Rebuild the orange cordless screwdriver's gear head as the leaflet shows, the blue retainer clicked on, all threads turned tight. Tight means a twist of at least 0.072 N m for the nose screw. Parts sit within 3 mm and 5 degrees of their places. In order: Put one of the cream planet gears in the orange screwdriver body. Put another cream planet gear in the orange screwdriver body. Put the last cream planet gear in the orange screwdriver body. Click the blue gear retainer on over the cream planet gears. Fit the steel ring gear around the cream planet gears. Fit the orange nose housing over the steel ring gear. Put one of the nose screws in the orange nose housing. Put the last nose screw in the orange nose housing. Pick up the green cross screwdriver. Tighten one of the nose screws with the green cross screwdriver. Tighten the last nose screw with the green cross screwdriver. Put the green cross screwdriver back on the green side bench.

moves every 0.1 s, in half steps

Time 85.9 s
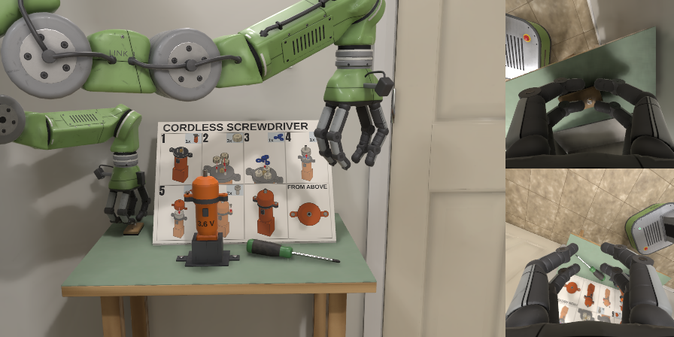C512 R540539461500600500411500455033t518476647i518524647m482524647r482476647e473499429 L419599556499600500534500594010t519512631i518486631m482486631r482514631e370525497

Lt500497500i500505500m500505500r500494500
L498500500t500497500i500505500m500505500r500494500
Lt500497500i500505500m500505500r500494500
Lt500496500i500505500m500501500r500499500
Lt500496500i500504500r500500499
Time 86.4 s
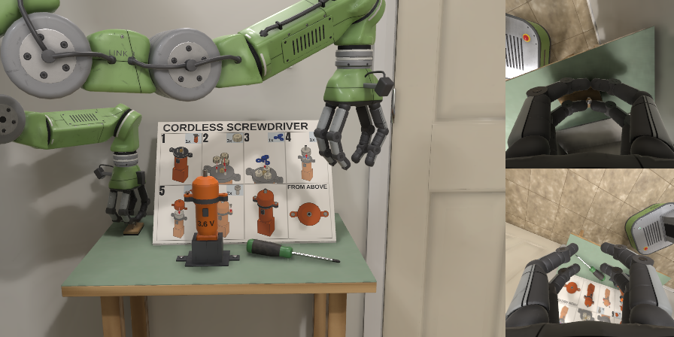C512 R540539461500600500411500455033t518476647i518524647m482524647r482476647e473499429 L419598556500600500534500594000t519508631i518493631m482490632r482509632e370525497

Lt500500498i500502498m500504497r500496497
Lt500500498i500503497m500505497r500494497
hold
Li500502499m500505498
hold
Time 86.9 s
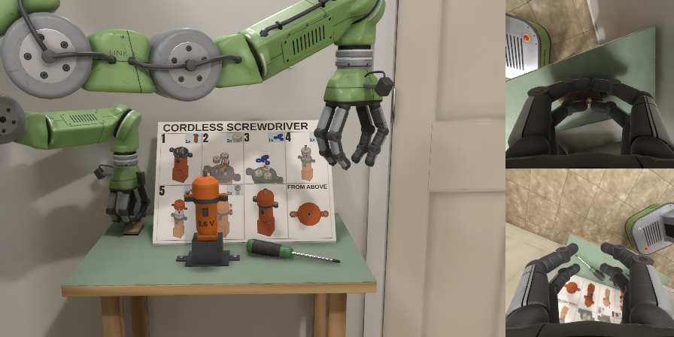C512 R540539461500600500411500455033t518476647i518524647m482524647r482476647e473499429 L419599556500600500534500594000t519508630i518494630m482490631r482509631e370525497

hold
hold
hold
L496496499
L496488499
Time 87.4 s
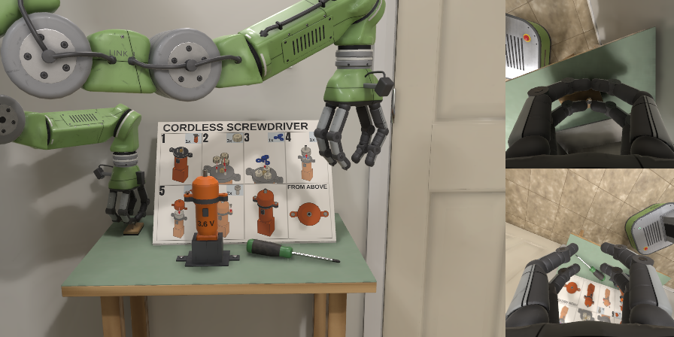C512 R540539461500600500411500455033t518476647i518524647m482524647r482476647e473499429 L419598556499600500534500594000t519508630i518494630m482490632r482509631e370525497

L498478498
L497468493500504500500
L494458477500514500500
L490444460500526500500
L488428435500544500500
